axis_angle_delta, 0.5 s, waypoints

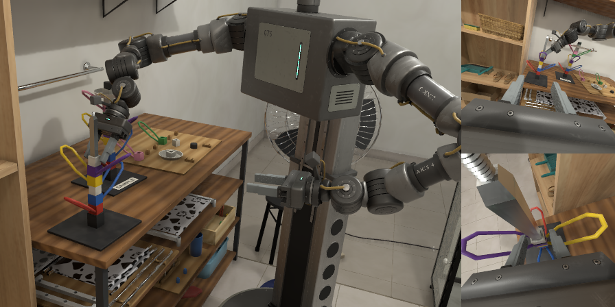R 613 -180 223, 57 32 -75, 49 -87 0, 44. L 380 236 267, 57 -82 -8, -82 -57 0, 54. Base. Camera 1026 981 703, -57 -75 -35, -81 58 8

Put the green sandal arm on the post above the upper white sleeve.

right position: -10.4 -7.3 7.7; rotation: 0.14 0.89 -0.43 7.9; gripper: 6.4
left position: 0.0 0.0 0.0
base: 0.0 0.0 0.0
